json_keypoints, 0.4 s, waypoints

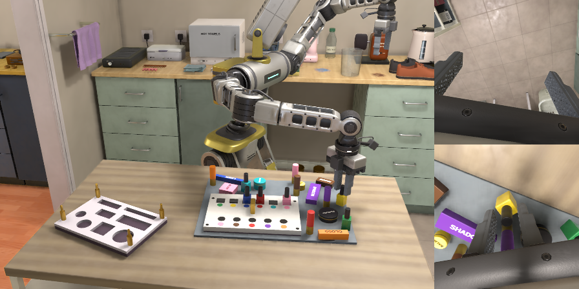R 545 -305 63, 0 -1 -100, 92 -39 0, 29. L 381 398 326, 0 0 -100, 0 100 0, 110. Base. Camera 964 -1427 738, -57 71 -42, 79 61 -2
{"right": {"points": [544.7, -304.2, 182.6, 522.3, -295.3, 62.5, 567.3, -314.3, 62.6]}, "left": {"points": [380.8, 397.9, 446.1, 380.9, 462.9, 326.1, 381.0, 332.9, 326.1]}, "base": [0.0, 0.0, 0.000]}

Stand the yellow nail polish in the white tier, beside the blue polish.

{"right": {"points": [544.6, -304.2, 182.6, 531.1, -299.0, 62.5, 558.5, -310.6, 62.6]}, "left": {"points": [380.7, 397.9, 446.1, 380.8, 462.9, 326.1, 380.9, 332.9, 326.1]}}
